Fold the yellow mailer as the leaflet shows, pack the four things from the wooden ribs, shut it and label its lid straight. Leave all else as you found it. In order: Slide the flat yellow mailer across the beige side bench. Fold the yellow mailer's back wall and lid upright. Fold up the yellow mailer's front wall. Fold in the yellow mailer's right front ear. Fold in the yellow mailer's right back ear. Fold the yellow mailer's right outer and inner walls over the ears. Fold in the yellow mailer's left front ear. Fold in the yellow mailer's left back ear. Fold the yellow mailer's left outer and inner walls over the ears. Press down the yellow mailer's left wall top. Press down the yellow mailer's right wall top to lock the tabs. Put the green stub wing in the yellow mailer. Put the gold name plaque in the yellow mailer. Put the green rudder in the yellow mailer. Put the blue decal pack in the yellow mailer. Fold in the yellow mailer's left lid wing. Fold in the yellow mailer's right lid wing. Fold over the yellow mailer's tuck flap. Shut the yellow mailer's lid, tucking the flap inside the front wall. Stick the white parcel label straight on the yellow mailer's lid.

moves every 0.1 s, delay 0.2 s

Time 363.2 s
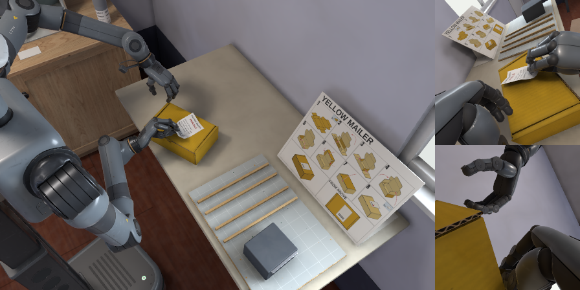C554 R457765463592532520522412542000t517539623i524550625m506551624r486543556e429749355 L444758498494600502408493539047t516486623i526422624m506422625r485421621e346674506

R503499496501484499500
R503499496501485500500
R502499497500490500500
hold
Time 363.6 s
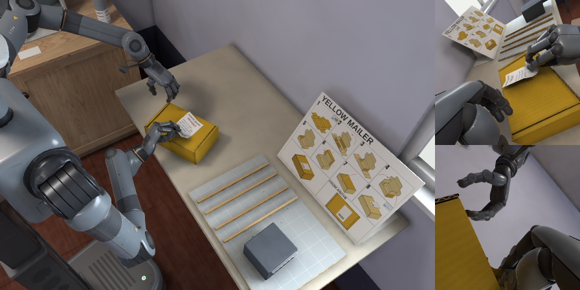C554 R458765461585532542511412546000t517539623i524550625m506551624r486543556e440746344 L444758498494600502408493539047t516486623i526422624m506422625r485421621e346674506

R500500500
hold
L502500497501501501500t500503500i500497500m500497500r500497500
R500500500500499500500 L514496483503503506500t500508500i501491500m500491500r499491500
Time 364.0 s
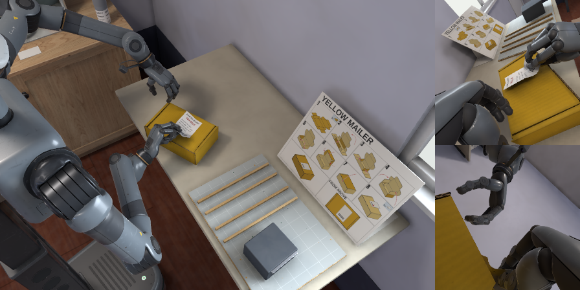C554 R458765461581532550507412547000t517539623i524550625m506551624r486543556e443744341 L444758498494600503408493539047t516486623i526422624m506422625r485421621e346674506

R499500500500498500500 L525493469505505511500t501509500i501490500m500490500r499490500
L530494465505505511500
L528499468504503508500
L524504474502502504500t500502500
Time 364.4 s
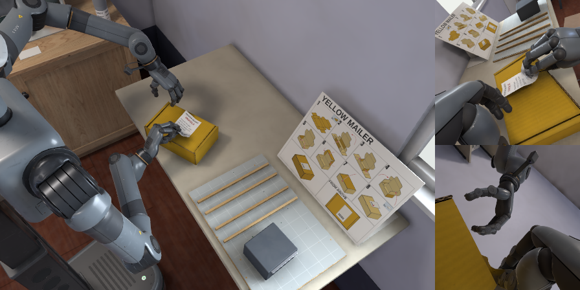C554 R458765461580532551506412547000t517539623i524550625m506551624r486543556e444744341 L449756491486599507411484543061t516492624i527415624m506414625r484414621e355671505

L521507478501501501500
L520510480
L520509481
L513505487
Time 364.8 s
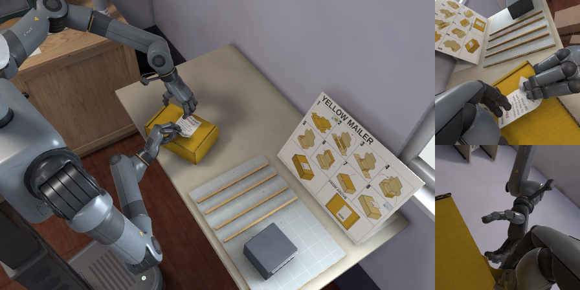C554 R458765461580532551506412547000t517539623i524550625m506551624r486543556e444744340 L459758479478597511414476545067t517495624i527412624m506411625r484411621e371670500

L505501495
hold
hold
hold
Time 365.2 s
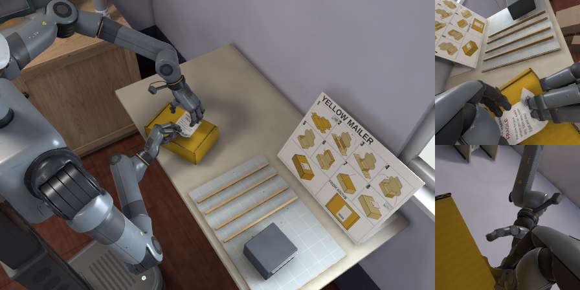C554 R458765461580532551506412547000t517539623i524550625m506551624r486543556e444744341 L465760474478597511414475545068t517496624i527412624m506411625r484411621e377672497

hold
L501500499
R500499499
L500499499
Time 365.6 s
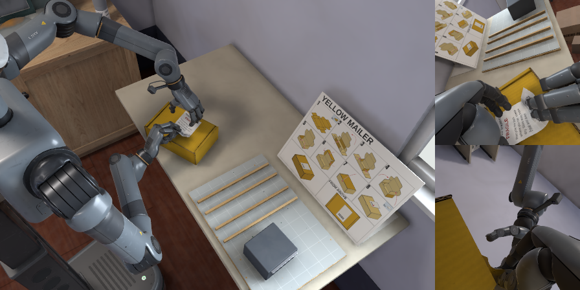C554 R458765461580532551506412547000t517539623i524550625m506551624r486543556e444744341 L465760474479597511414476545068t517496624i527412624m506411625r484411621e377672497

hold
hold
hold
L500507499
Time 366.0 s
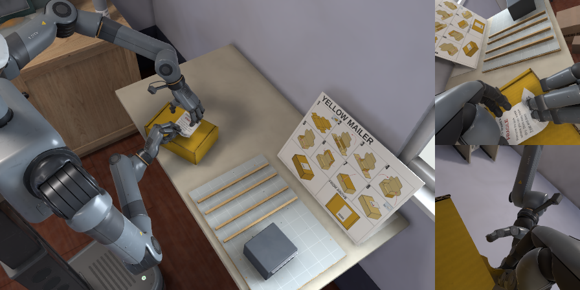C554 R458765461580532551506412547000t517539623i524550625m506551624r486543556e444744340 L465760474479597511414476545068t517496624i527412624m506411625r484411621e377672497

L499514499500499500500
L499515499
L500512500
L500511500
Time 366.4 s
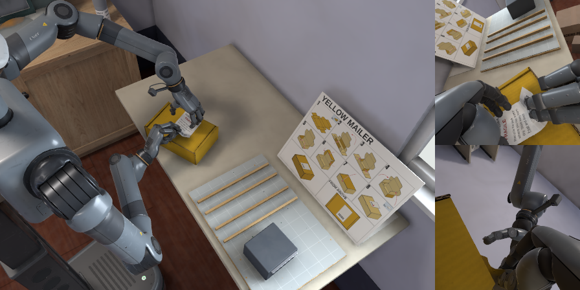C554 R458765461580532551506412547000t517539623i524550625m506551624r486543556e444744340 L465763473479597511414476544068t517496624i527412624m506411625r484411621e378673496

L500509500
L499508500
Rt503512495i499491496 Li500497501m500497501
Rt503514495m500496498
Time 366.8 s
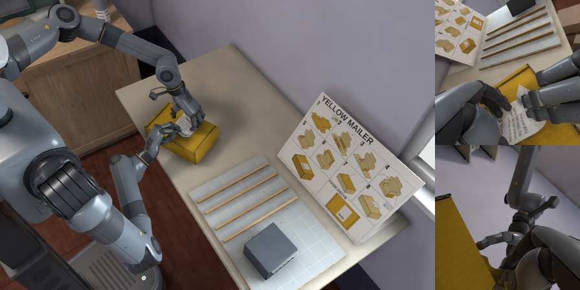C554 R458765460580532551506412547000t517539623i524550625m506551624r486543556e444744340 L465766473480597511413477544066t517496624i527413624m506413624r484411621e379675496

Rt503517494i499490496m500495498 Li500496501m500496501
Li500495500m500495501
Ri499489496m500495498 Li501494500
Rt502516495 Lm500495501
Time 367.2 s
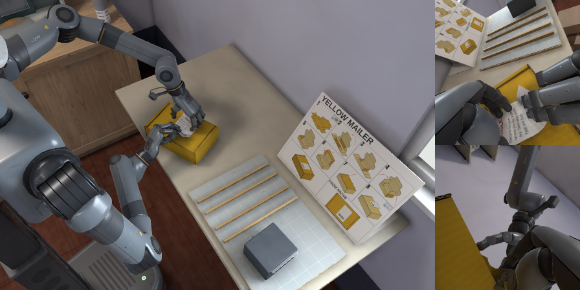C554 R458765461580532551506412547000t517539623i524550625m506551624r486543556e444744340 L465766473480597510413478544065t517496624i527414625m506414624r484411621e378676496

Rt501507498i500495498m500498499 Li501493500m500494501
R500498500t500500499i500501500m500501500
R501497500t500499500i500502501 Li501493499m500494500
R501497500t500500499i501507502m500503500 Li501492499m500494500
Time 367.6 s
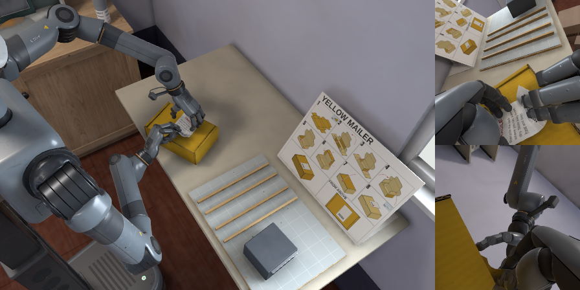C554 R458765461580532551506412547000t517539624i524549624m506551624r486543556e444744340 L465766473481598510413478544066t517496624i527414625m506413625r484411621e378676496

R497499496t500500499i501506501m500503500 Lm500493500
R493500491t500499499i501507501m500505500
R490499488t500495499i501513501m500510501r500498504 Li501492499m500494501
R488497485t500497498i501513500m500509500r500497506
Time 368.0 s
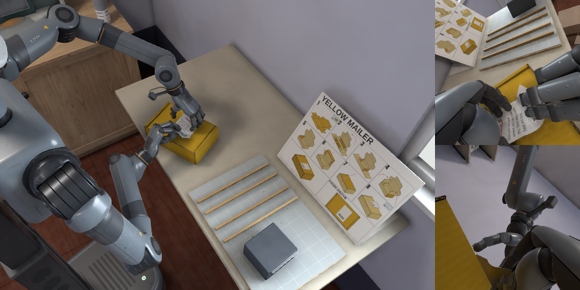C554 R458764460580532551506412547003t517533624i524551625m506553624r486543556e444744340 L465766473481598510413478544067t517496624i527413625m506412624r484411621e378676496

R493494481m500506500r500498507
R504493478r500499506e508491479 Li500501501
R521490475t499499499r500500504e517484474 Li500503501
R536487472t499500500r500500503e521477469 Li500503501
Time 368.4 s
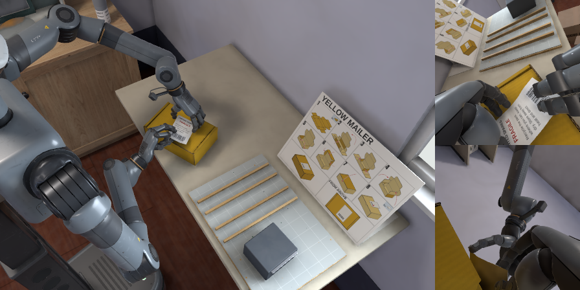C554 R454763454580532551506412547018t517527623i525562625m506562624r487540562e443743334 L466766472481598510413478545071t517496624i528406624m506410624r484411621e378676496

R544485472500500500500e522473469 Lt500495501i500505501m500500501
R546483474e522470471 Lt500489500i499508501m500502500
R546483475t500500501e521468474 L497508502t500485500i499511501m500504500
R545482476e520466477 Lt500504499i500504500m500501500
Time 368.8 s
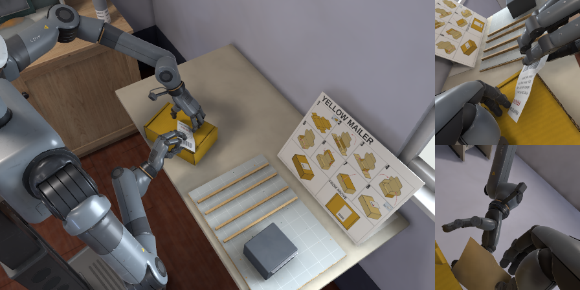C554 R467757441580532551506412547020t517527623i525564625m506563624r487540566e451734321 L466766472481598510413478544070t517495624i528406625m506410624r484411621e378676496

R532487484t500501501 Lt500509500i500505500
R513495495
Li499506500
Lm500499500
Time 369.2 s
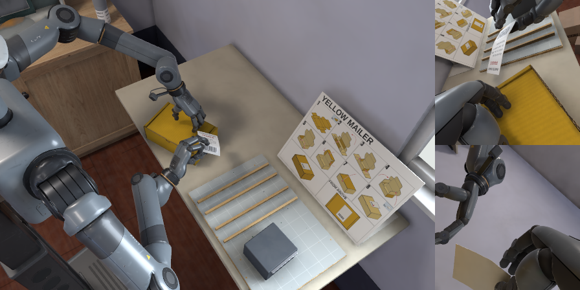C554 R485750431580532551506412547020t516527623i525564625m506563624r487540566e459720312 L466766472481598510413478544064t517491624i528408624m506412624r484411621e378676496

Li499507501
Li499505501m500499501
hold
R501501502
